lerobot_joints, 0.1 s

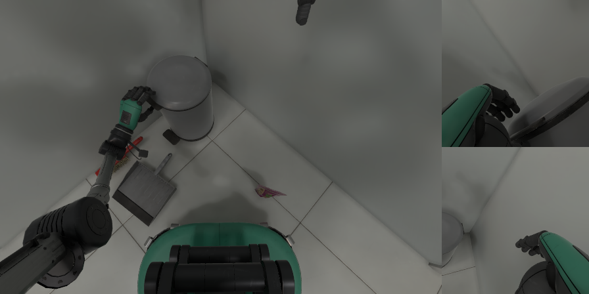R joints 90 31 -38 121 42 -114 52, 586 -113 783, 0 0 -100, 100 0 0, 96, tips 15 -12 123, 21 106 124, 4 106 125, -13 107 122, -28 104 102. L joints 45 5 24 36 123 -64 -140, 662 244 366, 79 -37 -50, -45 21 -87, 45, tips 15 -17 124, 21 -77 125, 4 -77 125, -12 -77 122, -27 -80 109. Torso joints 9. Camera 287 -1 960, 31 -1 -95, -1 -100 1
{"right_j1.pos": 89.7, "right_j2.pos": 31.5, "right_j3.pos": -38.0, "right_j4.pos": 120.9, "right_j5.pos": 42.4, "right_j6.pos": -114.2, "right_j7.pos": 51.9, "right_grip.pos": 100, "right_thumb_x.pos": 15.0, "right_thumb_y.pos": -12.0, "right_thumb_z.pos": 123.1, "right_index_x.pos": 21.1, "right_index_y.pos": 105.6, "right_index_z.pos": 124.2, "right_middle_x.pos": 4.0, "right_middle_y.pos": 106.3, "right_middle_z.pos": 125.3, "right_ring_x.pos": -12.5, "right_ring_y.pos": 106.7, "right_ring_z.pos": 121.6, "right_little_x.pos": -28.1, "right_little_y.pos": 104.4, "right_little_z.pos": 102.2, "left_j1.pos": 44.7, "left_j2.pos": 4.9, "left_j3.pos": 24.1, "left_j4.pos": 36.1, "left_j5.pos": 122.7, "left_j6.pos": -64.1, "left_j7.pos": -139.5, "left_grip.pos": 47, "left_thumb_x.pos": 15.3, "left_thumb_y.pos": -16.7, "left_thumb_z.pos": 124.2, "left_index_x.pos": 21.0, "left_index_y.pos": -76.7, "left_index_z.pos": 125.2, "left_middle_x.pos": 4.1, "left_middle_y.pos": -77.3, "left_middle_z.pos": 124.9, "left_ring_x.pos": -12.4, "left_ring_y.pos": -77.5, "left_ring_z.pos": 121.7, "left_little_x.pos": -27.3, "left_little_y.pos": -79.8, "left_little_z.pos": 109.3, "t1.pos": 9.1}

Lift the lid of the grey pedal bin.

{"right_j1.pos": 89.7, "right_j2.pos": 31.5, "right_j3.pos": -38.0, "right_j4.pos": 120.9, "right_j5.pos": 42.4, "right_j6.pos": -114.2, "right_j7.pos": 51.9, "right_grip.pos": 100, "right_thumb_x.pos": 14.9, "right_thumb_y.pos": -12.0, "right_thumb_z.pos": 123.1, "right_index_x.pos": 21.1, "right_index_y.pos": 105.6, "right_index_z.pos": 124.3, "right_middle_x.pos": 3.9, "right_middle_y.pos": 106.3, "right_middle_z.pos": 125.3, "right_ring_x.pos": -12.6, "right_ring_y.pos": 106.7, "right_ring_z.pos": 121.6, "right_little_x.pos": -28.1, "right_little_y.pos": 104.3, "right_little_z.pos": 102.2, "left_j1.pos": 40.4, "left_j2.pos": 3.5, "left_j3.pos": 22.4, "left_j4.pos": 47.5, "left_j5.pos": 120.4, "left_j6.pos": -59.4, "left_j7.pos": -133.5, "left_grip.pos": 48, "left_thumb_x.pos": 15.4, "left_thumb_y.pos": -16.4, "left_thumb_z.pos": 124.3, "left_index_x.pos": 20.9, "left_index_y.pos": -77.4, "left_index_z.pos": 125.6, "left_middle_x.pos": 4.1, "left_middle_y.pos": -77.3, "left_middle_z.pos": 124.8, "left_ring_x.pos": -12.5, "left_ring_y.pos": -77.3, "left_ring_z.pos": 121.6, "left_little_x.pos": -27.2, "left_little_y.pos": -80.6, "left_little_z.pos": 109.5, "t1.pos": 9.1}
